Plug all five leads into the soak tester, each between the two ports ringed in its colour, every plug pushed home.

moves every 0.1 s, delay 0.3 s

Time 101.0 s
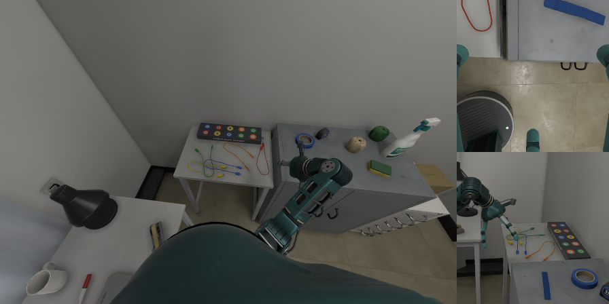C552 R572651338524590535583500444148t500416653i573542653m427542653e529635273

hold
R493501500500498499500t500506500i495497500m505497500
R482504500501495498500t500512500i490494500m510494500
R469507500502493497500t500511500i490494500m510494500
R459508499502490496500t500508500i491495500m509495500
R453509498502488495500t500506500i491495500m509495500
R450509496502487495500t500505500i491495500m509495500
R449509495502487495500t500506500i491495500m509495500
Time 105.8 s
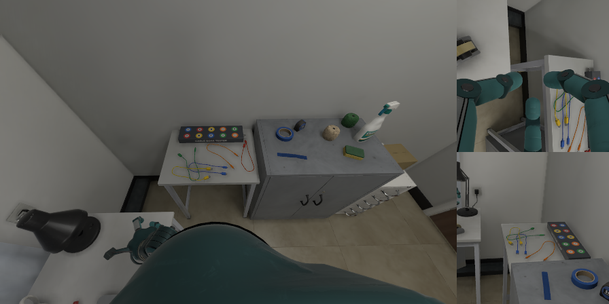C552 R418661288452564560548462579029t500477652i520511653m480511653e504647237

B551499470
B558498467
B561498465
B559498466
B553499470
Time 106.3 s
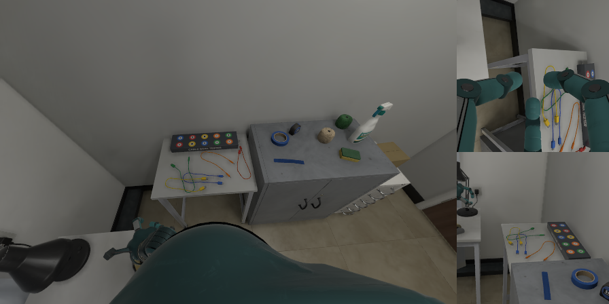C552 R418661288452564560548462579029t500477652i520511653m480511653e505647233

B544499475
B532499481
B517500490
hold
hold
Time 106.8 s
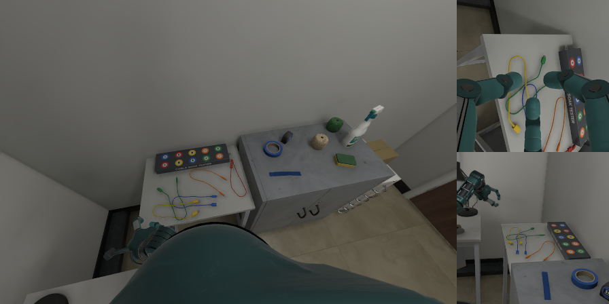C552 R418661287452565560548462579029t500477652i520511653m480511653e505647235

B500500500
B503500498
B505500497
B505500497
B505500497
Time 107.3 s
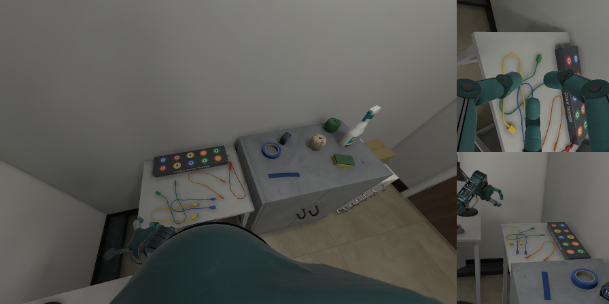C552 R418661289452564560548461579029t500477652i520512653m480511653e504647239

B506500496
B507500495
B508500495
B509500495
B509500495
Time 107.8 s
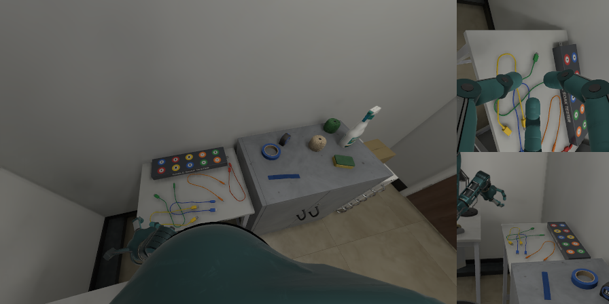C552 R418661288452564560548462579029t500477652i520511653m480511653e504647238

B509500495
B510500494
B510500494
B511500494
B511500494
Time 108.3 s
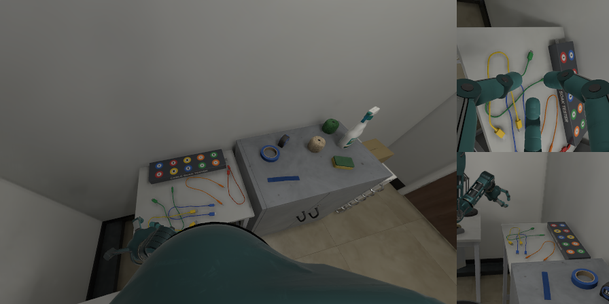C552 R418661288452564560548462579029t500477652i520511653m480511653e504647237

B511500493
B510500493
B511500494
B511500494
B511500494
